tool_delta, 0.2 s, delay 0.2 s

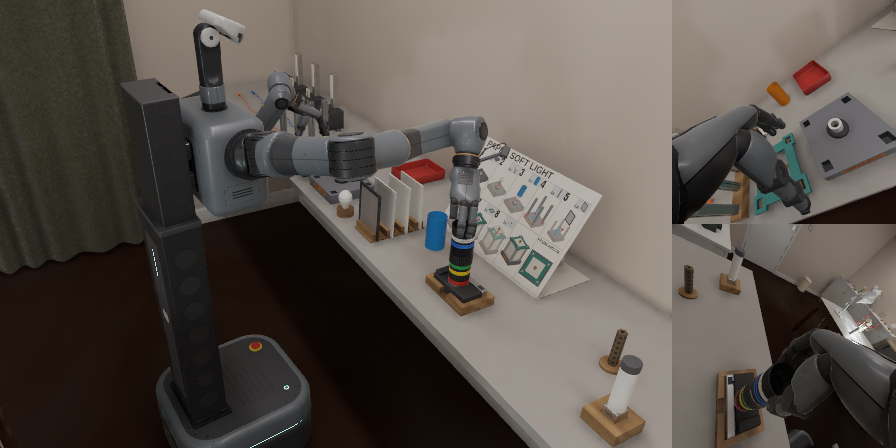R 307 693 1166, 0 100 2, -23 2 -97, 51, tips 16 12 124, 26 79 125, 6 80 125, -14 43 57. L -85 732 1812, 0 100 0, -84 0 -54, 96, tips 17 13 122, 29 -106 123, 6 -107 125, -18 -107 121. Base. Camera 902, 0 51 86, 100 0 0

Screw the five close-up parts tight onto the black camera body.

R499501502499500472505t499497500i500503500m500503500r500500500 L500500500 B500500500
